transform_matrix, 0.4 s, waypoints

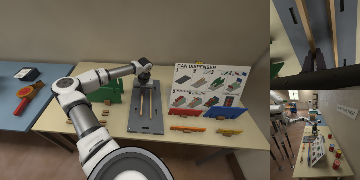R 724 -99 78, -1 0 -100, -18 -98 0, 8. Base. Head -5 48. Camera 249 -7 648, 67 -6 -74, -9 -100 0
matrix: 0.983 -0.183 -0.007 0.724 -0.183 -0.983 0.003 -0.099 -0.008 -0.002 -1.000 0.078; gripper: 0.008
base: 0.000 0.000 0.000
head: -0.089 0.838

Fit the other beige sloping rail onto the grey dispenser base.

matrix: 0.986 -0.166 -0.004 0.724 -0.166 -0.986 0.001 -0.100 -0.004 -0.001 -1.000 0.073; gripper: 0.000
head: -0.090 0.838
